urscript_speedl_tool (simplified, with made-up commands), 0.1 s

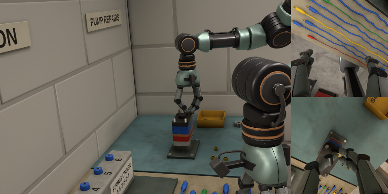R 127 381 1199, 0 100 0, 95 0 33, 1, tips 0 -12 145, 12 6 146, -12 6 146. L 159 358 486, 0 100 0, -18 0 98, 126, tips 0 75 145, 12 -74 147, -12 -74 147. Base. Camera 521, -2 26 97, 100 8 0

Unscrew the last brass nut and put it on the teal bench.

right: speedl(in_tool([0.000, 0.000, 0.000, 0.00, 0.00, -0.49]), a=5)
right: rq_move(255)
right: set_thumb([0.000, -0.012, 0.007])
right: set_index([0.000, 0.000, 0.000])
right: set_middle([0.000, 0.000, 0.000])
left: speedl(in_tool([0.000, 0.000, 0.000, 0.00, 0.00, 0.00]), a=5)
left: rq_move(0)
left: set_thumb([0.000, 0.000, 0.000])
left: set_index([0.000, 0.000, 0.000])
left: set_middle([0.000, 0.000, 0.000])
set_base([0.000, 0.000, 0.00])
